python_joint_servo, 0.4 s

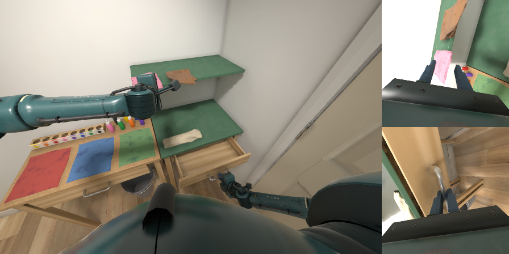R joints 10 46 -71 88 -43 -34 13, 389 -235 722, 76 14 -64, -63 -13 -77, 12. L joints 91 27 -95 112 16 -79 6, 578 41 1199, 95 -8 -30, -31 -5 -95, 46. Torso joints 507. Base. Head -10 45. Camera 110 -15 1438, 69 -12 -71, -17 -98 0
right.servo_j([0.170, 0.803, -1.232, 1.545, -0.757, -0.598, 0.220])
right.gripper.move(0.012)
left.servo_j([1.596, 0.476, -1.664, 1.961, 0.285, -1.386, 0.111])
left.gripper.move(0.046)
torso.move(0.507)
base.move(0.000, 0.000, 0.000)
head.move(-0.175, 0.787)

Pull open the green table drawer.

right.servo_j([0.153, 0.808, -1.229, 1.560, -0.766, -0.607, 0.232])
right.gripper.move(0.000)
left.servo_j([1.596, 0.477, -1.664, 1.964, 0.284, -1.387, 0.111])
head.move(-0.176, 0.785)
